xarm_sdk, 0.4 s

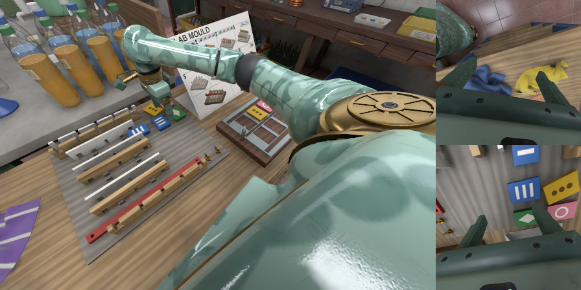R 569 -248 920, -2 -1 -100, 99 -10 -2, 84. L 205 578 1012, 1 0 -100, 58 82 1, 110. Base. Head -48 54. Camera 136 -54 1311, 39 -44 -81, -74 -67 0
right.set_servo_cartesian([568.9, -248.4, 919.9, -179.1, 0.6, 84.3])
right.set_gripper_position(649)
left.set_servo_cartesian([204.7, 578.3, 1012.3, 179.7, 0.5, 144.9])
left.set_gripper_position(850)
base.move(0.0, 0.0, 0.0)
head.move(-47.9, 54.1)

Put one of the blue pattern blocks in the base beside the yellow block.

right.set_servo_cartesian([608.5, -217.6, 883.7, -179.7, 0.4, 84.3])
left.set_servo_cartesian([204.5, 578.0, 1012.5, 179.7, 0.5, 144.9])
base.move(-0.1, 0.0, 0.0)
